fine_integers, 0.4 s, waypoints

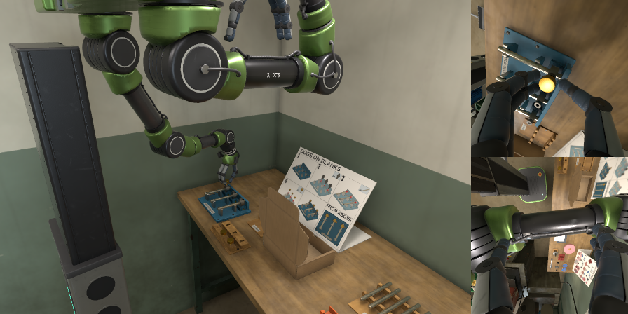R 261 -219 1630, 0 0 -100, 100 0 0, 126, tips 0 -75 146, 12 74 147, -12 74 147. L 592 373 940, -23 -3 -97, 96 14 -23, 29, tips 0 24 145, 12 -22 146, -12 -23 147. Base. Camera -189 -737 1642, 55 74 -39, 80 -60 0
26092,-21863,163034,22216,22205,16,12610,0,-7484,14559,1152,7362,14675,-1152,7362,14675,59205,37274,93971,-19480,-22465,2615,2892,0,2361,14524,1151,-2224,14645,-1151,-2258,14658,0,0,0

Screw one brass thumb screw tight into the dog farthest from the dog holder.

26081,-21864,163036,22222,22213,28,12610,0,-7483,14560,1151,7360,14675,-1151,7360,14675,59116,37268,93970,-19760,-22178,2600,1534,0,1659,14523,1151,-1714,14658,-1151,-1469,14662,3,-12,-2
